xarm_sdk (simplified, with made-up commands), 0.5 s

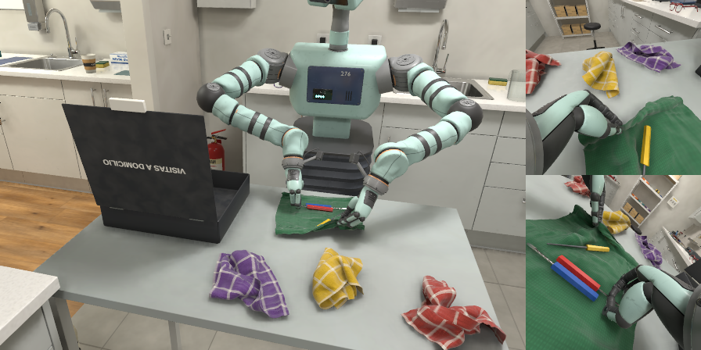R 474 -65 5, 0 13 -99, 100 0 0, 0, tips 15 33 91, 16 44 92, 6 38 53. L 590 58 43, -17 -63 -76, -94 -12 31, 0, tips 8 -35 105, 14 -42 105, 5 -38 53. Base. Camera 1502 36 598, -88 -18 -43, -20 98 1
right.set_servo_cartesian([474.2, -65.3, 4.8, -179.8, -7.6, 89.8])
right.set_gripper_position(0)
right.move_thumb(14.9, 32.8, 90.6)
right.move_index(16.5, 43.7, 91.9)
right.move_middle(5.5, 37.9, 52.9)
left.set_servo_cartesian([590.4, 58.0, 43.2, 158.0, -35.0, -69.9])
left.set_gripper_position(0)
left.move_thumb(8.2, -34.9, 104.6)
left.move_index(14.2, -41.8, 105.0)
left.move_middle(5.4, -37.8, 52.9)
base.move(0.0, 0.0, 0.0)

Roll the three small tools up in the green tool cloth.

right.set_servo_cartesian([474.2, -65.2, 4.8, -179.8, -7.6, 89.8])
right.set_gripper_position(2)
right.move_thumb(15.1, 29.7, 90.9)
right.move_index(16.2, 46.3, 92.3)
right.move_middle(5.5, 37.4, 53.5)
left.move_thumb(14.3, -49.6, 98.6)
left.move_index(17.3, -27.6, 98.7)
left.move_middle(5.4, -37.8, 52.8)
base.move(-0.2, 0.1, 0.0)
